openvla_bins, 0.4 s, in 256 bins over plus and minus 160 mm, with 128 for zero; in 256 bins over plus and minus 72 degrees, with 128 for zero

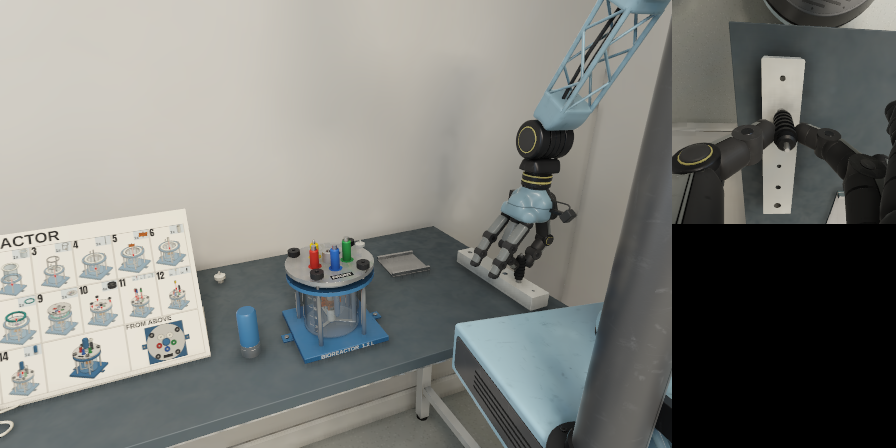R 431 83 951, -1 94 35, -94 11 -33, 16, tips 0 -20 175, 30 104 172, 0 20 177, -30 105 171. Base. Camera 535, -4 -93 -37

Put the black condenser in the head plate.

98 84 106 128 131 130 2 128 128 128 128 123 130 128 128 128 128 125 130 128 128 128
